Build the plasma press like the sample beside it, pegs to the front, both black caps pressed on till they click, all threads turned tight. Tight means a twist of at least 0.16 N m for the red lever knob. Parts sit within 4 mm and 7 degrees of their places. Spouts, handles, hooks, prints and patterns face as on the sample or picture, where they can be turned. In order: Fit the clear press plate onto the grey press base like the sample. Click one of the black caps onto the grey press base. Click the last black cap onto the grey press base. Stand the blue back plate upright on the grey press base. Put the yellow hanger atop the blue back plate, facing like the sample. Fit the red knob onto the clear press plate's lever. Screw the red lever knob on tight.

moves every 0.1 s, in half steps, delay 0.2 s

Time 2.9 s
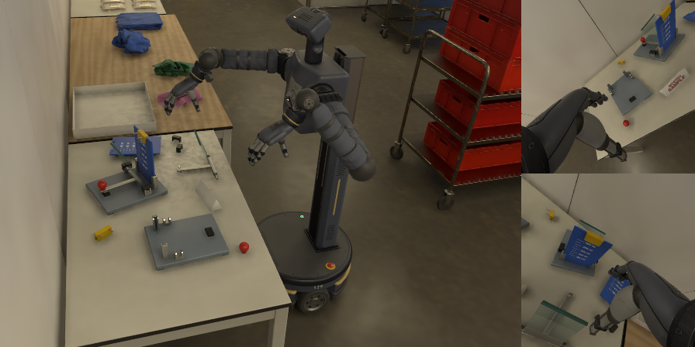C534 R437728693500600500404500471096t515488623i521606624m504606625r487607622l472604602e460705777 L519711588500600500596500529096t515512623i521394624m504394625r487393622l472396602e597720592

hold
R503498511
R504494528
R507490552499500502500
R509488576498500506500
R513484592498500508500
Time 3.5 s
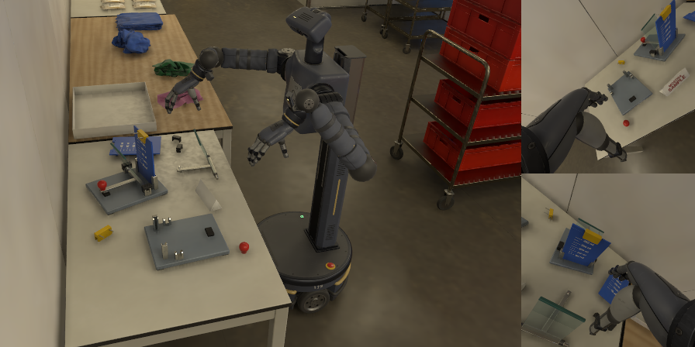C534 R438727699499600500404499471096t515488623i521606624m504606625r487607622l472604602e460705783 L519711588500600500596500529096t515512623i521394624m504394625r487393622l472396602e597720592

R517482600498500508500
R516482603497500510500
R516484603497500510500
R516482603498500508500
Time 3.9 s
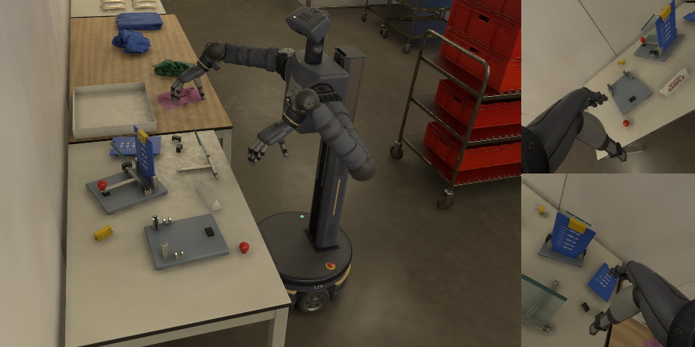C534 R441724720492600497405492471096t515488623i521606624m504606625r487607622l472604602e464706804 L519711588500600500596500529096t515512623i521394624m504394625r487393622l472396602e597720592

R516482603498500508500
R516482603497500510500
R516484603499500510500
R515482605499500510500
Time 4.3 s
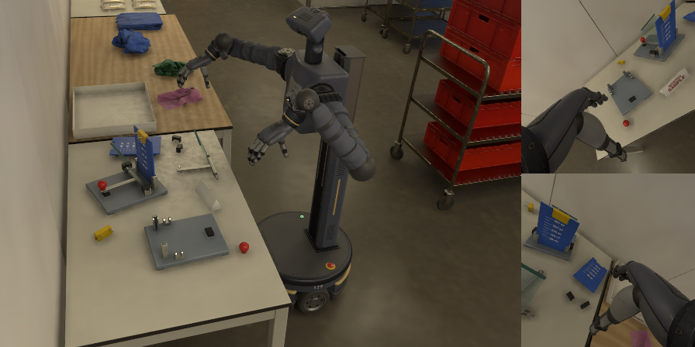C534 R443720740486599495405485471096t515488623i521606624m504606625r487607622l472604602e472706822 L519711588500600500596500529096t515512623i521394624m504394625r487393622l472396602e597720592

R516482603498500508500
R515484599498500508500
R513486590498500508500
R511486573498500506500
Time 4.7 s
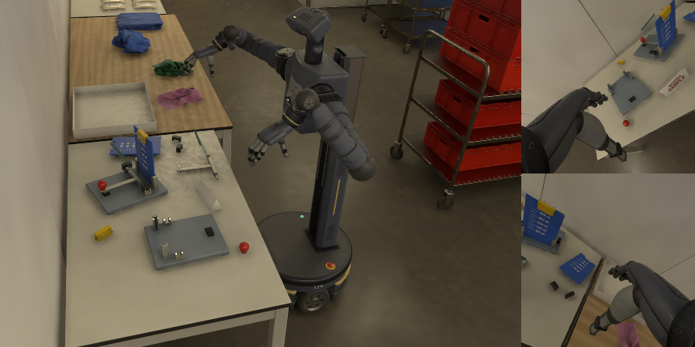C534 R447716765478597493407477471096t515488623i521606624m504606625r487607622l472604602e498705848 L519711588500600500596500529096t515512623i521394624m504394625r487393622l472396602e597720592

R507490552
R503496530
hold
R499500502
